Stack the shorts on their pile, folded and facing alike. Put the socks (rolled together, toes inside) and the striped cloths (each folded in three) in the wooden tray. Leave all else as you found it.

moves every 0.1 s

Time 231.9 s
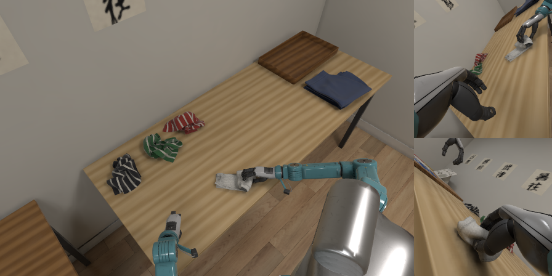C551 R543793431437577507423437509024t516528623i521566625m504570624e661753418 L468758357499598518505518402046t515483624i521423625m504423625e482730256

Rt500504499i500496499
R500501500i500497500m500497500
Rt500503500i500497500
Rt500503500m500498500
Rt500503500i500497500m500498500
Rt500504499i500497499m500497500
Ri500496499
Rt500504499i500496499m500497500
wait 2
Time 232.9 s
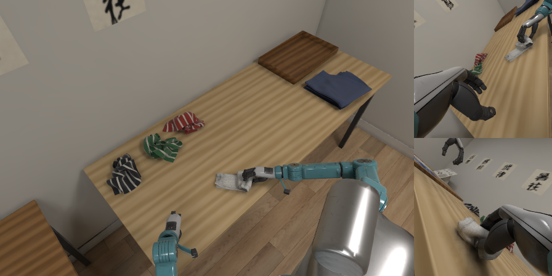C551 R543794431437577507423437510014t515533623i521561624m504563625e661754418 L468758357499598518505518402046t515483624i521423625m504423625e482730256

R497497500500500494500t500504499i500496499
R494494500499500488500
R495493501498500485500m500498499
R497494502498500485500
R497493502498500485500
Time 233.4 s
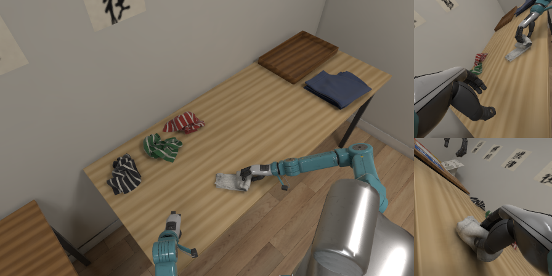C551 R542792431453588506413452511013t515533623i521560624m505562624e654740429 L468758357499598517505517402046t515483624i521423625m504423625e482730256

R496493501498500485500m500499500e480471517
R496494501498500484500
R495494501497500484500
R493494500497500484500t501504500
R491494500497500483500
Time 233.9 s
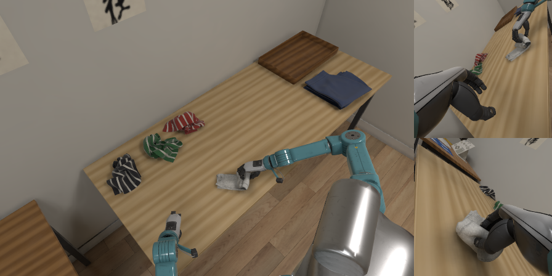C551 R540789432479598502403479512012t515533623i521559624m505562624e644729436 L468758357499598517505517402046t515483624i521423625m504423625e482730256

R491494500497500482500i499497500m500499500
R491494500498500482500t500505499i499496500m500498500
R491495500498500482500
R490495500497500482500t500504499
R490495500497500483500t500502499i500497499
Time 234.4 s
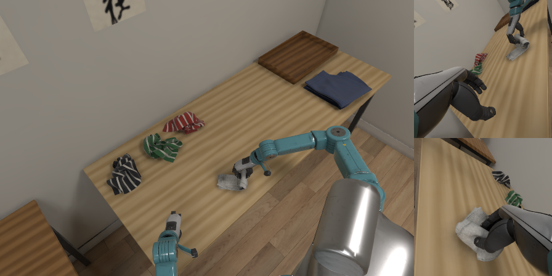C551 R537786431512599498401512512010t515534623i520558625m504561625e626726438 L468758357499598517505517402046t515483624i521423625m504423625e482730256

R490495500498500483500t500501500i500498500
R490497500499499483500i500499500
R489499500499498484500t500500501
R489501501498498485500
R489501501498499485500t500501500m500500501
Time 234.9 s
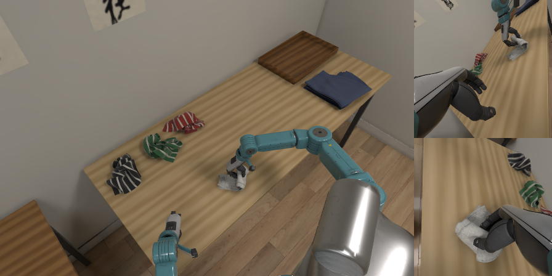C551 R533785431541591496409541509012t515532625i521558625m504560625e606724435 L468758357499598517505517402046t515483624i521423625m504423625e482730256

R489501500499499485500m500499501
R489501500499498485500
R490501500499498484500
R490501500499498485500
R489502500499498489500
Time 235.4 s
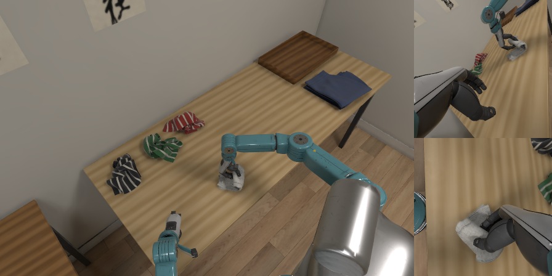C551 R528785431565576495424565505012t515532624i521558625m505560626e585723425 L468758357499598517505517402046t515483624i521423625m504423625e482730256

R490504501500498492500
R491505501500498493500
R492504500500498494500
R492504500500499495500
R494503500501499496500
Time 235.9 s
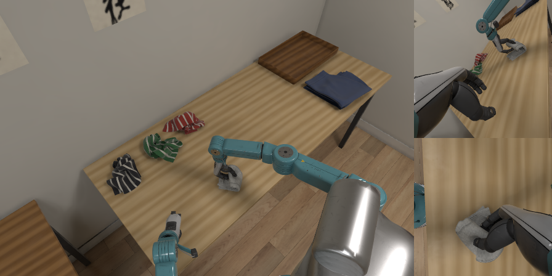C551 R524786431574567496433574502012t515532624i521558625m505560626e569724410 L468758357499598517505517402046t515483624i521423625m504423625e482730256

hold
hold
hold
hold
hold
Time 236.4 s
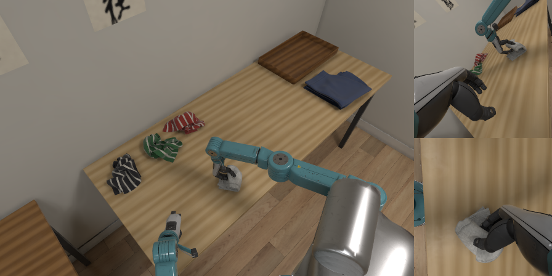C551 R523787431575566497434575502012t515532624i521558625m505560626e565724404 L468758357499598518505518402046t515483624i521423625m504423625e482730256

R497500501500500503500t500501500
R495499500500501506500i501501500m500501500
R495499499500501508500t500498500i501504500m500503500
R495498499500501509500t500499500
R495499499500500509500t500496500i500506500m500504500
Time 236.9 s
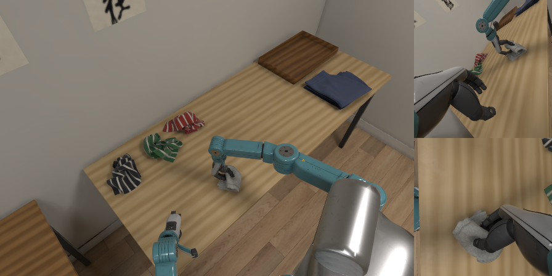C551 R521787431568573497427568503016t515531625i521562625m504562626e573724414 L468758357499598518505518402046t515483624i521423625m504423625e482730256

R495499499500501508500t500499500i500503500m500502500
R495499499500501508500t500497500i500503500m500503500e513496513
R494499499501501508500
R494499499501500508500t500497500i500502500m500503500
R493500500500500507500
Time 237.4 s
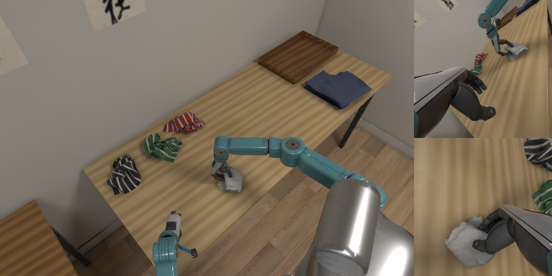C551 R517786430557582497418557505024t515527625i521566625m504566626e579723421 L468758357499598518505518402046t515483624i521423625m504423625e482730256

R492500501500500507500t500498500i500502500m500502500
R492500501500500506500
R492501500500500506500t501498500i500502500m500502500
R492501500500500507500
R493501501500500507500t500497500i500503500m500502500
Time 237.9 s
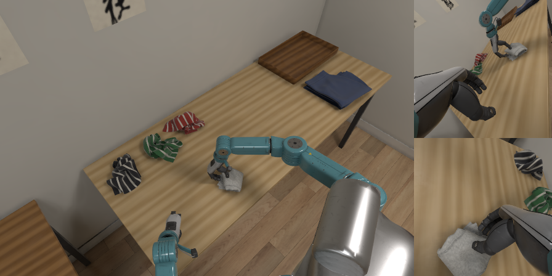C551 R512787431546589497412547505029t515525625i522569625m504569626e582724423 L468758357499598518505518402046t515483624i521423625m504423625e482730256

R493500501501500506500t500498500
R493500501501500507500t500497500i500503500m500503500
R493500500501500508500m500502500
R494501501500500509500t500496500i500503500m500504500
R494501500500500509500t500498500i500502500m500502500
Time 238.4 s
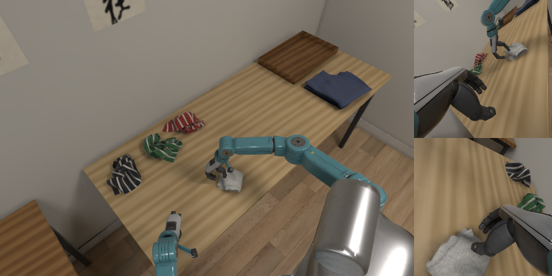C551 R508787431534594498406534505036t515521625i522572625m504572626e586725425 L468758357499598518505518402046t515483624i521423625m504423625e482730256

R495501501501500508500t500496500i500504500m500504500
R494501500501500508500t500498500i500502500m500501500
R494501501500500508500t500496500i500504500m500504500
R495500500500500508500
R497500500500500505500
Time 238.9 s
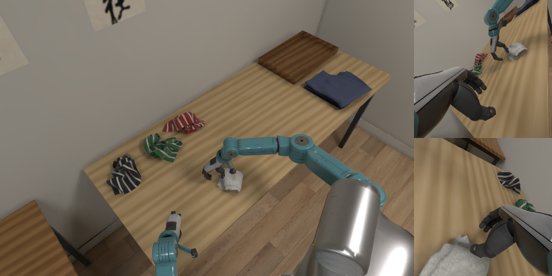C551 R505788431520598499402520505045t515517625i522577625m504577626e590727428 L468758357499598518505518402046t515483624i521423625m504423625e482730256

hold
hold
hold
R505495500501500504500t500496500i499504500m500504500
R509490499501500508500t500498500i499502500m500501500
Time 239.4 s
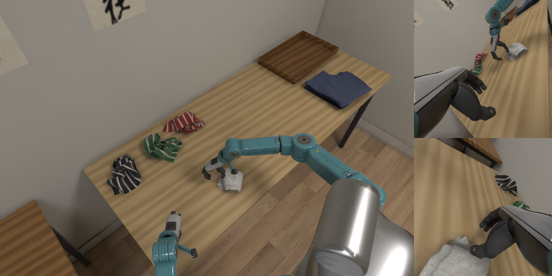C551 R505787431514599500401514505050t515515625i521580625m504580626e592727429 L468758357499598518505518402046t515483624i521423625m504423625e482730256

R512487500500500509500t500493500i500506500m500506500
R511487499500500509500t500498500i500501500m500501500
R511487499500500509500t500493500i500506500m500506500
R512487499500500509500t500498500i500502500m500502500
R512487500501500509500t500493500i500507500m500507500e525496508
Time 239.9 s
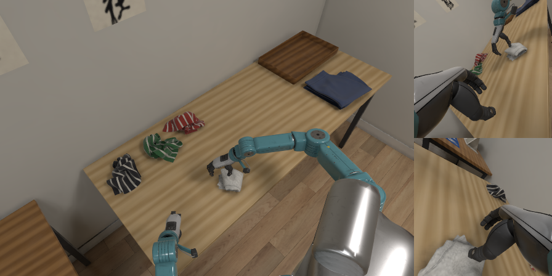C551 R511780431497600500400497505061t515509625i521585625m504585626e607727435 L468758357499598518505518402046t515483624i521423625m504423625e482730256

R511487499501500509500t501498500i500502500m500503500
R510488499500500509500t501493500i500507500m500507500
R510489499500500508500t500491500i500509500m500509500
R507493500500500505500
hold
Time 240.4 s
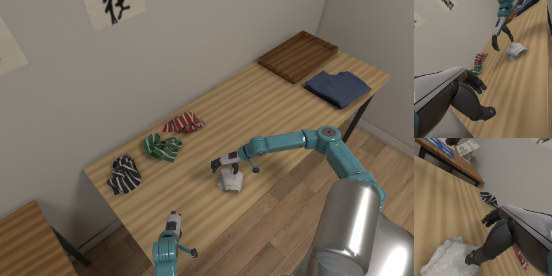C551 R515774431485599501401485505083t515498625i521596626m504596626e618726438 L468758357499598518505518402046t515483624i521423625m504423625e482730256

hold
hold
R500500500
R507504500500500503500t501499500i500501500m500501500
R518512500501499509500
R528518500501499513500t500498500i500502500m500502500
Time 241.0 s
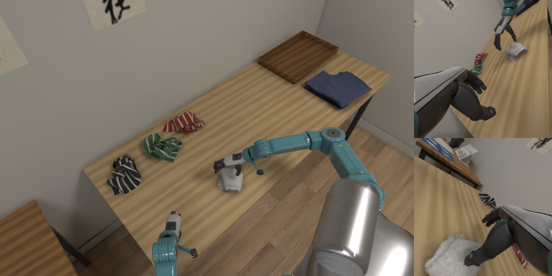C551 R519778431477597501403477505086t515496625i521598626m504597626e623728438 L468758357499598518505518402046t515483624i521423625m504423625e482730256

R532520499501498514500i500501500
R524518499500498511500t500497500i500503500m500503500
R511516499500499507500i500502500
R502515500500500504500t500497499i500503499m500504499
R499515500500500502500i500502500
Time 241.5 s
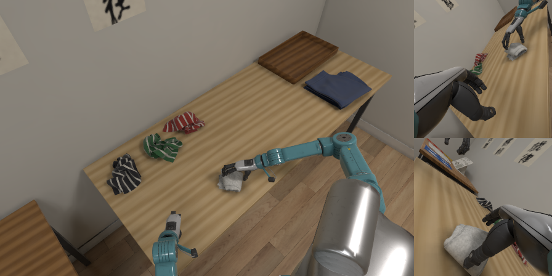C551 R527786431462593501407462503094t515492624i521601625m504602625e637734436 L468758357499598518505518402046t515483624i521423625m504423625e482730256

R499514500500500502500t500496499i500504499m500504499
R499514500500500502500m500503500
R499512500t500501500i500498500m500499500
R498507500
R497503501t500505501i500498500m500495500
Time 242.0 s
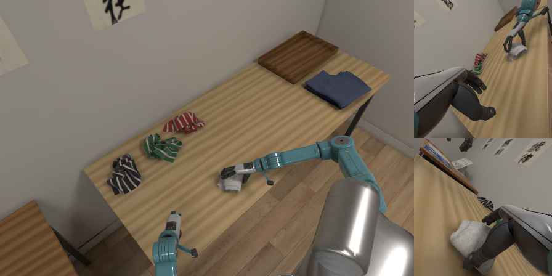C551 R526792431460592501408460503094t515492624i521598626m504602625e637738435 L468758357499598517505518402046t515483624i521423625m504423625e482730256

R497502500500500499500i500500499m500496500
R497502500500500498500t500506500m500494500
R498503500
R498502500t500505500i500498498m500494500
R499502500500500501500i500506498m500498500
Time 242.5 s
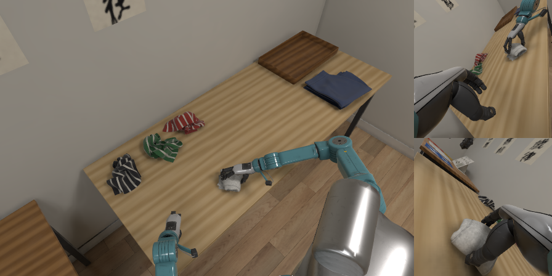C551 R525793431462592501408462503081t515499624i521594627m504595625e635738435 L468758357499598518505518402046t515483624i521423625m504423625e482730256

R500501500500500502500t500507501i500502499m500497500
R501501500500500502500t500512501i500499500m500496500
R500500500500500503500
R500500500500500503500i500496500m500496500
R500501500501500502500t500505500i500496500m500496500
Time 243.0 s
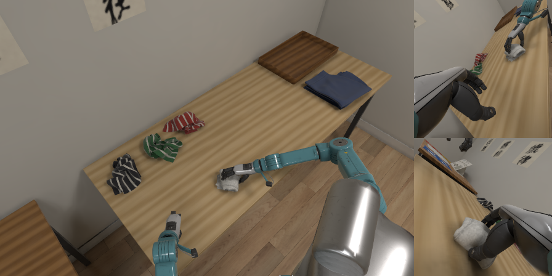C551 R525793430458591501409458503068t515510625i521594626m504590625e636740434 L468758357499598518505518402046t515483624i521423625m504423625e482730256

R500501501501500502500t500504499m500496500
R500501500500500503500t500504499i500497500m500496500
R500500500500500503500t500505499i500496500m500495500
R500500500500500503500t500505500i500495500m500495500
R500501500t500505500i500495500m500495500
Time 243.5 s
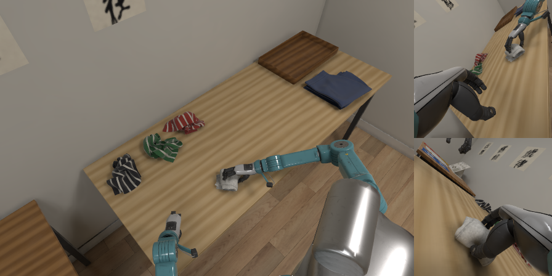C551 R525793431454589501411454503054t515517624i521587626m504583625e637742433 L468758357499598518505518402046t515483624i521423625m504423625e482730256

R500501500500500502500t500505500i500495500m500495500
R500500500500500503500t500505499i500495499m500495500
Rt500505499i500495499m500495500
Rt500506499i500495499m500495499
Rt500506499i500495499m500495499
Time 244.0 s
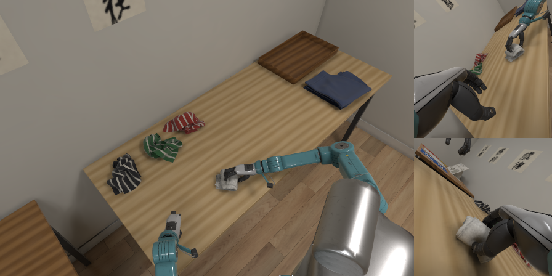C551 R525793431451587501413451503039t515524623i521579625m504576625e638744432 L468758357499598518505518402046t515483624i521423625m504423625e482730256

Ri500495500m500495500
Rt500503500i500497500
Rt500500501i500499500m500497500
hold
Rm500498500
R497499500500500496500t500499500m500499500
